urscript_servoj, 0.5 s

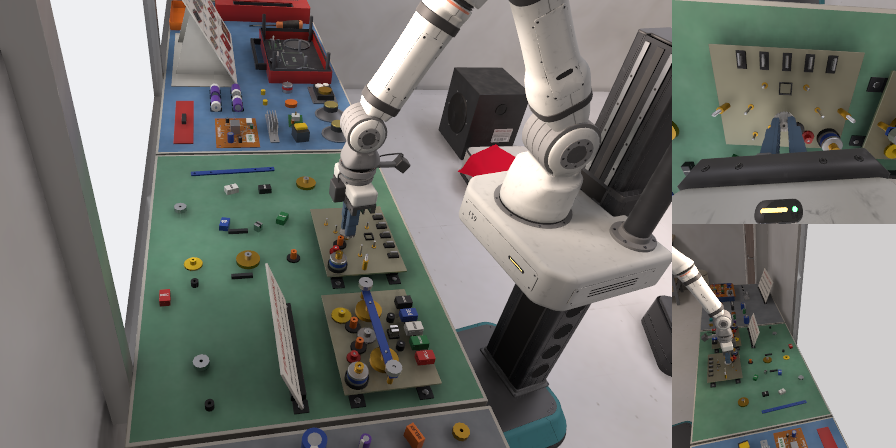R joints 9 25 128 0 27 -7, 457 -66 58, -1 0 -100, 5 100 0, 10. Torso joints 531. Base. Camera 852 659 730, -35 -69 -63, -92 37 10
servoj([0.1651, 0.4427, 2.2393, -0.0022, 0.4652, -0.1159])
rq_move(231)
set_torso([0.531])
set_base([0.000, 0.000, 0.0000])

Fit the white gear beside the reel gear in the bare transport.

servoj([0.1648, 0.4715, 2.2411, -0.0021, 0.4345, -0.1155])
rq_move(255)
set_base([0.000, 0.000, -0.0001])
